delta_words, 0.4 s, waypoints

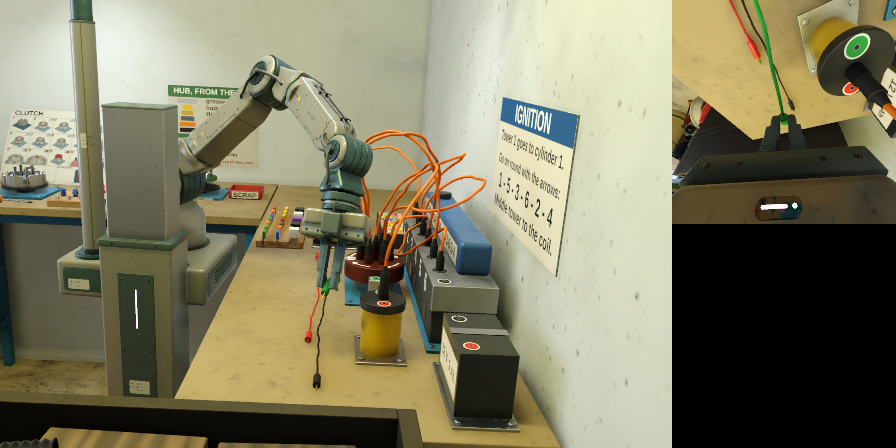R 2 371 1008, -12 91 -40, 96 1 -27, 11. Base. Camera 512, 1 26 97, 100 -4 0

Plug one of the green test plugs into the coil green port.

R right 8 up 7 away 7 tipaway 8 cw 15 tipright 3 close 11 B500500500
